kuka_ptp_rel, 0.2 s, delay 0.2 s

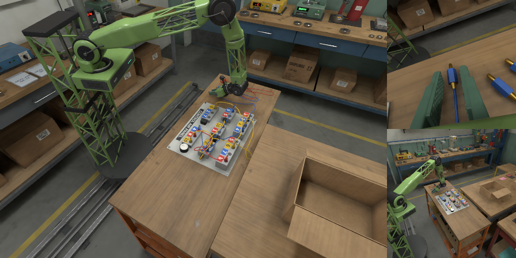R joints -10 71 95 33 68 9, 689 231 9, -75 38 -55, 46 89 0, 26. Torso joints 816. Base. Camera 768 -945 883, -12 67 -73, 99 17 0

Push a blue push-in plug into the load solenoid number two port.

PTP_REL {A1 0.00, A2 -0.03, A3 0.06, A4 0.01, A5 -0.04, A6 -0.03}
GRIP(0.3)
